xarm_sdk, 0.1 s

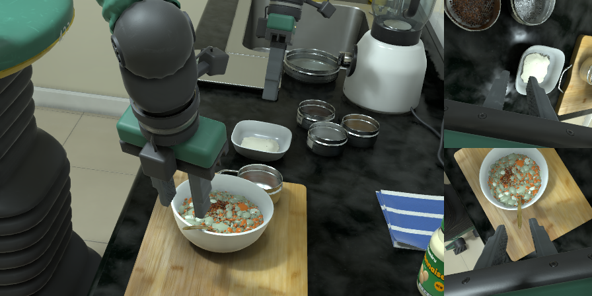R 472 -337 153, 11 36 -93, 95 -30 -1, 36. L 565 128 88, -3 -40 -92, -9 -91 40, 29. Camera 549 -969 615, -5 86 -52, 99 11 9
right.set_servo_cartesian([472.4, -337.0, 153.1, -179.7, -21.9, 72.5])
right.set_gripper_position(280)
left.set_servo_cartesian([565.1, 128.4, 88.1, 156.5, -0.1, -5.3])
left.set_gripper_position(226)

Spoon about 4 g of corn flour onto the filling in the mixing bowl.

right.set_servo_cartesian([474.7, -337.2, 151.6, -180.0, -22.4, 70.9])
left.set_servo_cartesian([565.4, 128.5, 88.2, 156.6, -0.2, -5.2])
